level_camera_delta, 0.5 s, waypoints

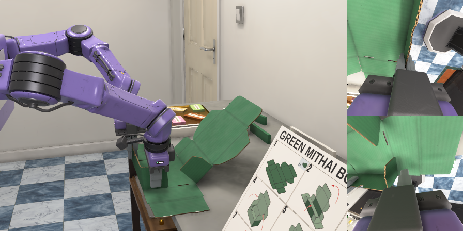R -62 492 1073, -7 95 30, 21 31 -93, 0. L -145 493 1293, 3 100 1, -98 3 -22, 7. Base. Camera 539, -1 27 96, 100 3 0

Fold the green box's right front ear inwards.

R471445528501434476520 L500503501500500501493 B500500500
